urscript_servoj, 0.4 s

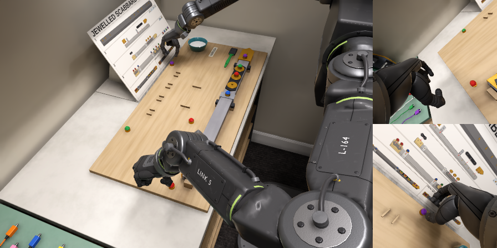R joints 84 39 -111 70 64 -36 50, 662 -259 72, -1 0 -100, 100 2 -1, 28, tips 13 19 104, 20 60 106, 5 59 105, -8 34 56, -18 33 50. L joints 78 90 -100 126 45 -46 56, 432 358 128, 0 0 -100, -100 -1 0, 22, tips 14 -15 90, 13 -64 91, 5 -36 62, -8 -34 55, -17 -33 50. Torso joints 734. Base. Camera 190 703 744, 28 -64 -71, -93 -37 -3
servoj([1.4584, 0.6825, -1.9409, 1.2152, 1.1206, -0.6246, 0.8684]) # right
rq_move(165) # right
set_thumb([0.013, 0.019, 0.104]) # right
set_index([0.020, 0.060, 0.106]) # right
set_middle([0.005, 0.059, 0.105]) # right
set_ring([-0.008, 0.034, 0.056]) # right
set_little([-0.018, 0.033, 0.050]) # right
servoj([1.3642, 1.5663, -1.7540, 2.1969, 0.7810, -0.8075, 0.9690]) # left
rq_move(185) # left
set_thumb([0.014, -0.015, 0.090]) # left
set_index([0.013, -0.064, 0.091]) # left
set_middle([0.005, -0.036, 0.062]) # left
set_ring([-0.008, -0.034, 0.055]) # left
set_little([-0.017, -0.033, 0.050]) # left
set_torso([0.734])
set_base([0.000, 0.000, 0.0000])

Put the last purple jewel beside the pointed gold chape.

servoj([1.4470, 0.6789, -1.9408, 1.2063, 1.0999, -0.6130, 0.8827]) # right
rq_move(164) # right
set_middle([0.006, 0.059, 0.105]) # right
set_ring([-0.009, 0.034, 0.056]) # right
set_little([-0.017, 0.033, 0.049]) # right
servoj([1.3642, 1.5658, -1.7541, 2.1959, 0.7822, -0.8072, 0.9680]) # left
set_thumb([0.013, -0.015, 0.090]) # left
set_index([0.014, -0.064, 0.092]) # left
set_little([-0.018, -0.034, 0.049]) # left
set_base([0.000, 0.000, 0.0002])
